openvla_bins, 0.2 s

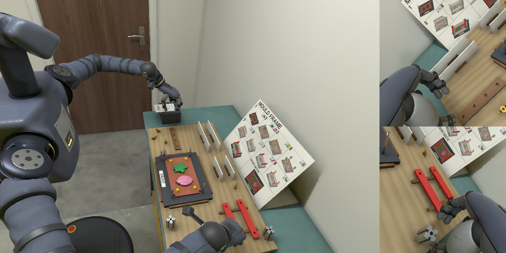R 107 368 762, -5 78 63, 71 -42 57, 37, tips 15 21 124, 24 73 125, 7 73 125, -10 40 66, -21 40 59. L -93 -87 1178, -7 79 61, -100 -4 -7, 33, tips 15 -23 125, 24 -71 125, 7 -71 125, -10 -40 66, -22 -39 59. Base. Camera 847, 7 -78 -62

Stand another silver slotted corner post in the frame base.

126 138 137 128 129 129 88 128 127 128 128 128 128 128 128 128 128 128 128 128 128 128 128 128 128 128 128 128 88 128 128 128 128 128 128 128 128 128 128 128 128 128 128 128 128 128 128
